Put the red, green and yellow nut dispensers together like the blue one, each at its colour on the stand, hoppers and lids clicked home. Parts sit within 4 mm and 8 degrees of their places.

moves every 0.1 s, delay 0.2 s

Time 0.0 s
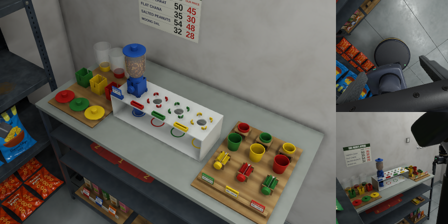C544 R391661363501600500551500414110e308610347

hold
B502499501
B506496503
B512492506
B519488509
B525484511
B530480514
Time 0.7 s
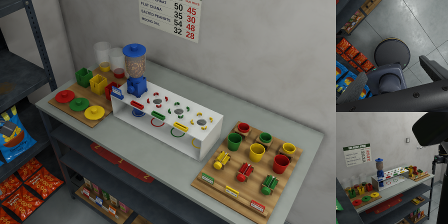C544 R395660364501600500552500414110e311610347

B535477517
B541474519
B545472520
B550469523
B553466525
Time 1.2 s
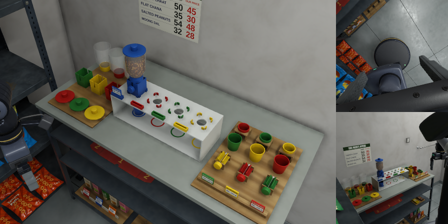C544 R415660369501600500557500418110e331610346

B555465526
B559463528
B560463528
B562462529
R501500500 B563461529
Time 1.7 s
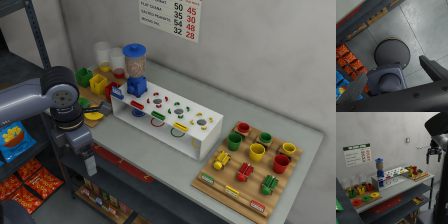C544 R447660380500600501565500424110e365610349

B560462528
B561462528
B559464527
B558464527
B554466525
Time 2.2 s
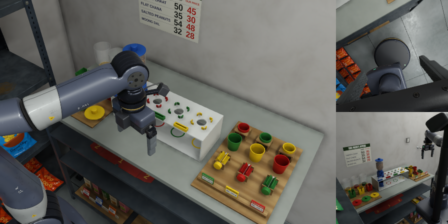C544 R481660395500600501572500431110e403610355

B550468523
B546470522
B543473520
B538476518
B533479515
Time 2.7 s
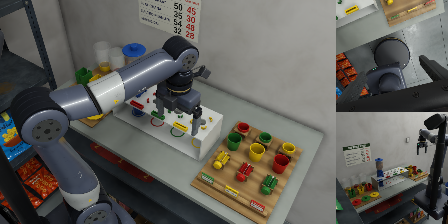C544 R509661411500600501578500438110e435610364

B526483513
B521487510
B515490507
B509494504
hold
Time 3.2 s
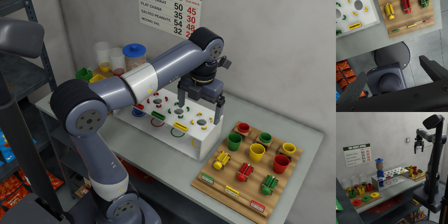C544 R523661420500600501581500442110e453610371

hold
hold
hold
hold
R504505504500500500460
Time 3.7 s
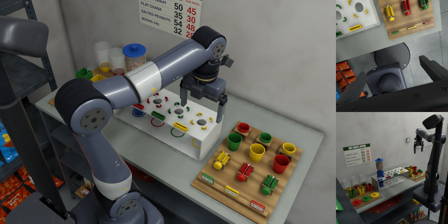C544 R524660421500600501582500442110e456610372

R509511509500500500460
R515518517500500500460
R520523523501500499461
R525528528502500499500
R528532531502500499500
R529532532503500498500
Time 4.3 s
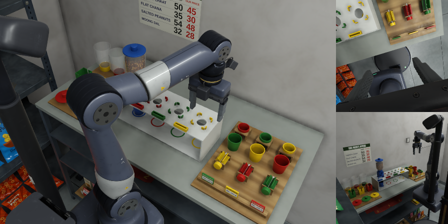C544 R530668428501600501582500442080e462610377

R528531532503500497500
R528531531503500498500
R529532532503500498500
R529531531503500497500
R528530531503500497500
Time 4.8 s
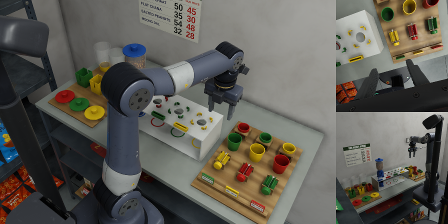C544 R545685445503600505581500442059e479612390

R528531531503500498500
R528532532504500498500
R528532532504500497500
R528532532503500497500
R527531530503500498500
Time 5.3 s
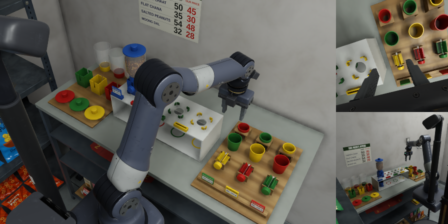C544 R561702462507599510581500442059e495620404

R527533531503500498500
R527535530503500498500
R525535528503500498500
R522534524
R518532520502500498500
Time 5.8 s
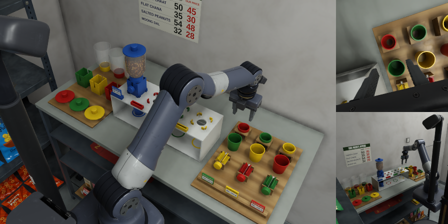C544 R576721479510598514581500442059e510634418

R511526512
R504518504
R501509500
R500502499500500500500
hold
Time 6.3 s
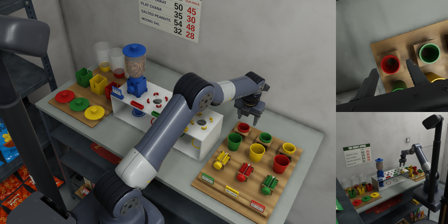C544 R584737488512598517581500442059e518646426

hold
hold
R499499499
R499498498
hold
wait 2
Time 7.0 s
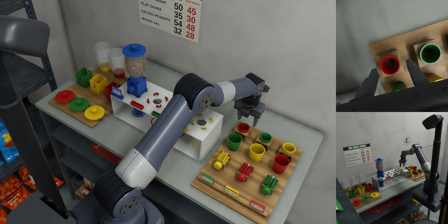C544 R584737488512598517581500442059e518647426

R497505501
R496511502
R496517502
R497518501
R497517500
R498513500
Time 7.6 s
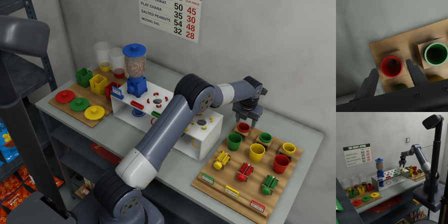C544 R583743489512598517581500442059e519648427

R499508499
hold
hold
hold
R500499500501500500485
hold
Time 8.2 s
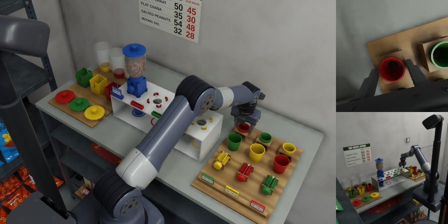C544 R582748489512598517581500442059e520650428

hold
hold
R499495499
R499488499
R500481499
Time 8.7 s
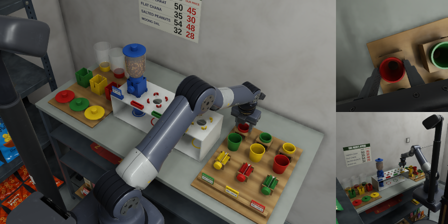C544 R582748489512598517581500442049e520650428

R500475499
R496470501
R489464506
R479463511
R470463515
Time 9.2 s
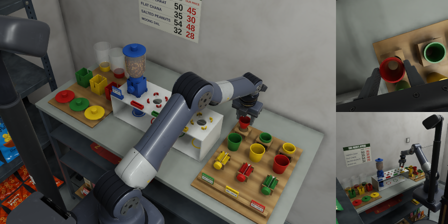C544 R581735490512598518581500442049e517646426

R462466516
R457468516
R455472514
R454475512
R451478510
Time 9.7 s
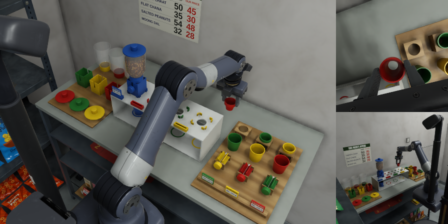C544 R563717498512598517581500442049e505636426

R450481509
R449484508
R448486507
R448489505
R446491504
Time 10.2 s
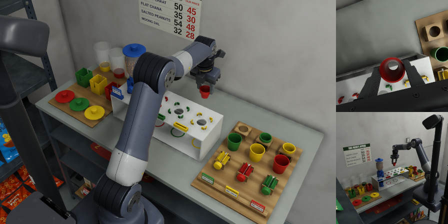C544 R536707504512598517581500442049e490627423

R446494503
R447498503
R447502503
R450505503
R456510503
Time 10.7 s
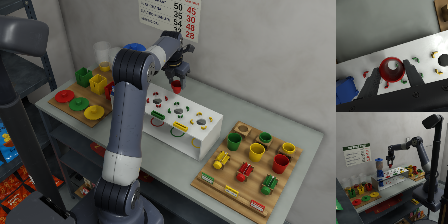C544 R507704507512598517581500442049e477621420

R468515502
R482518501
R493518500
R499512499500500500500
hold
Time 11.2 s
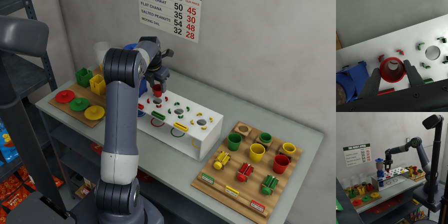C544 R489712509512598517581500442049e470621421

hold
R501499499
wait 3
R501499499
R502499499
hold
hold
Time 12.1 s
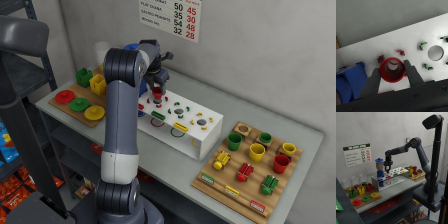C544 R489714509512598517581500442049e470622422

hold
R499505497
R498510496
R498516496
R498519497
R499517498
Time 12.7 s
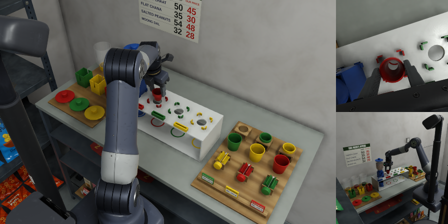C544 R489716509512598517581500442049e470622423

R500512499
R500508498
R500507499
R500504499
hold
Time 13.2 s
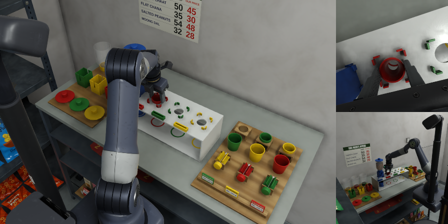C544 R489724508512598517581500442049e471624425

hold
R500500499500500500519
hold
hold
hold
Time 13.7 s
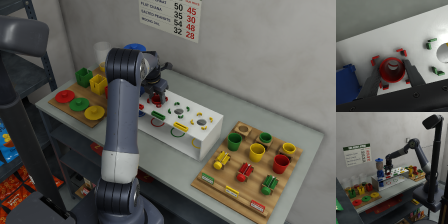C544 R488725508512598517581500442055e471624426

hold
hold
R501494499
R501487499
R507482497
R516480494
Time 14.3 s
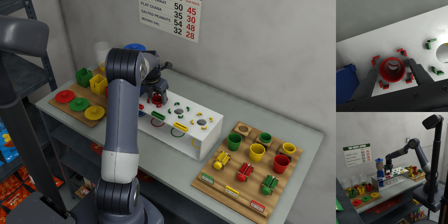C544 R489724508512598517581500442068e471624426

R529481490
R541485487
R550491485
R552495485
R553498484
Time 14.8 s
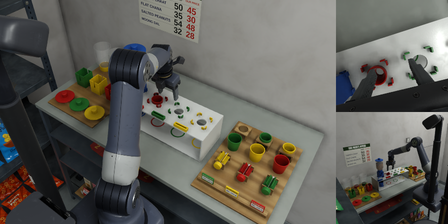C544 R503715504512598517581500442068e474621420

R553501484
R552503484
R552504484
R552506484
R551507485
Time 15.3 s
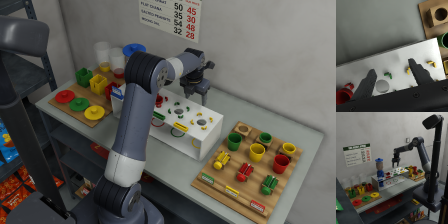C544 R532715495512598517581500442068e485622418

R553508484
R551508485500500500500
R552510484
R551512485
R550513485
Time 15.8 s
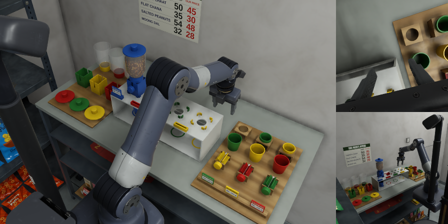C544 R560720487512598517582501442068e499628419

R550514485
R549516486
R549519485
R545521486
R539523488
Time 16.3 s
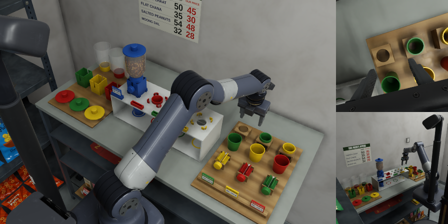C544 R587729479512598517582500442068e516640420

R529524491
R515520495
R505513498
hold
R499501500
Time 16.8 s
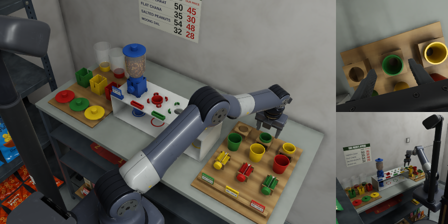C544 R603740474512598517582500442068e529654420

hold
R499499499
hold
hold
R498499500
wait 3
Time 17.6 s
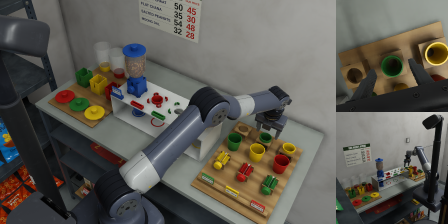C544 R603741474512598517581500442068e529655420

R500505499500500500491
R500511498
R500514498
R500512499
R499508499
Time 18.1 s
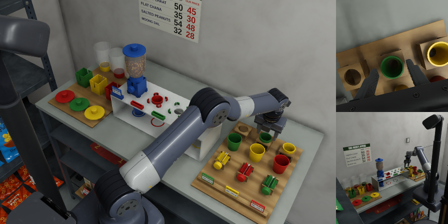C544 R603745474512598517582500442059e530656421

hold
hold
hold
R499499500500500500485
hold
hold
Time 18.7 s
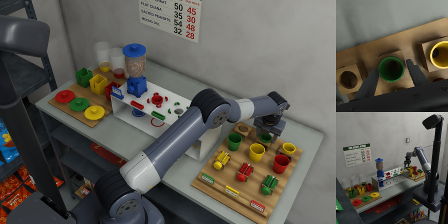C544 R603748474512598517581500442059e530657421

hold
R500498499
R500492499
R500485499
R499478499
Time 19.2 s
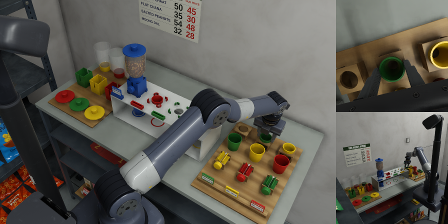C544 R603747474512598517581500442049e530657421

R498474500
R492470501
R483469502
R471468504
R461470506
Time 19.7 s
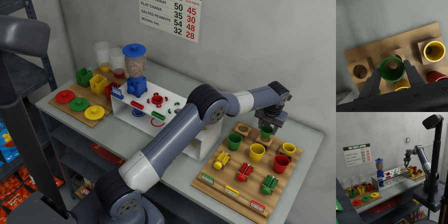C544 R601734475512598517582500442049e528652420

R455472507
R453474507
R453476507
R451478508
R451481508
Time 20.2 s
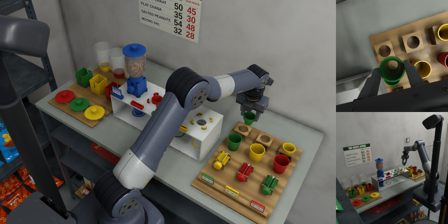C544 R579719479512598517581500442049e513635417

R450483508
R449484508
R450486508
R449489508
R448491508
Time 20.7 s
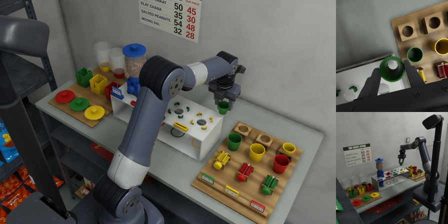C544 R553710484512598517581500442049e495624414

R448494508
R449497508500500500500
R450502508
R454507508
R464513506
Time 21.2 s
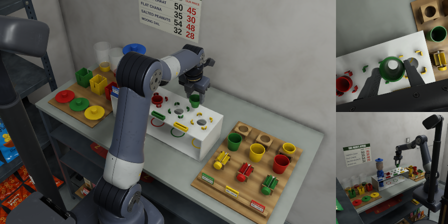C544 R525707489513598517581500442049e482618410

R477516503
R489517501
R497515500
R500508499
hold
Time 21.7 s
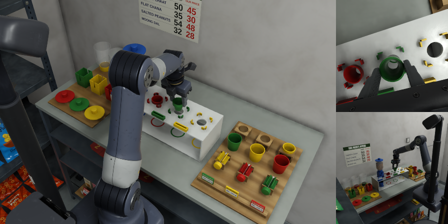C544 R511715492512598517581500442049e477617412

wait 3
R500500499
R501504500
R502510501
R502514500
R501515499
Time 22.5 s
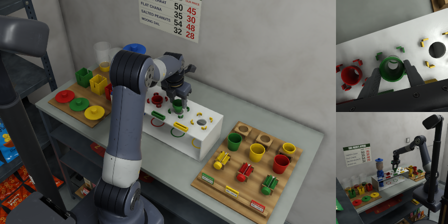C544 R511717492512598517581500442049e477618413

R501514499
R500511499
R500507499
hold
hold
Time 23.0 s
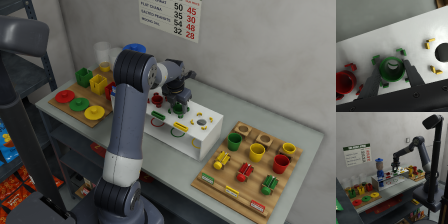C544 R511724492512598517581500442049e479620416

hold
hold
R500500499500500500519
hold
hold
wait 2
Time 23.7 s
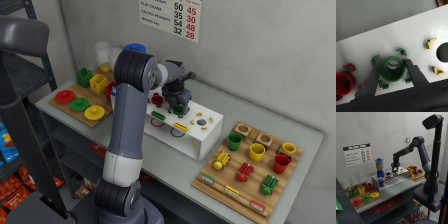C544 R511725492512598517581500442062e479620417

hold
R501495499
R501488499
R506483497
R515481495
R528483492
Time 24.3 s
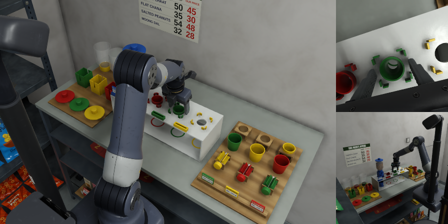C544 R511723492512598517581500442068e478620416

R539487488501500499500
R547492486
R551496485502500499500
R553499485502500499500
R551501485502500498500
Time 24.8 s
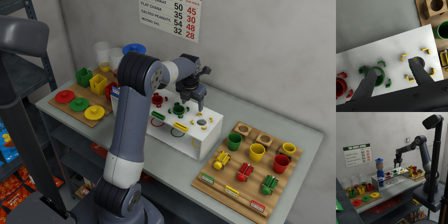C544 R528715488513598518581500442068e483619412

R552503485502500498500
R552504485502500498500
R551505485502500498500
R551507485502500498500
R552508485502500498500
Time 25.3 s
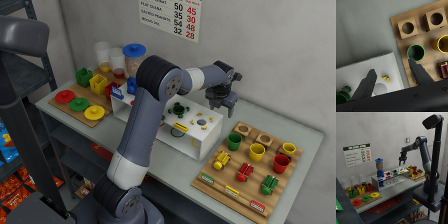C544 R556716480515597521582500442068e495622411

R551509485502500498500
R551510485502500498500
R550512486502500499500
R550513486502501499500
R549514486502501498500
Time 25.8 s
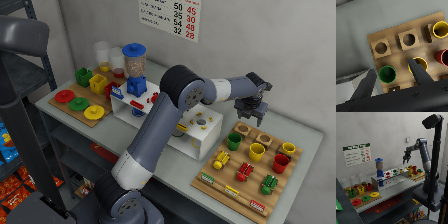C544 R584721472518595525582500442068e511631411

R548516486502500498500
R548518486502500498500
R544520487502500498500
R539522489
R528522491
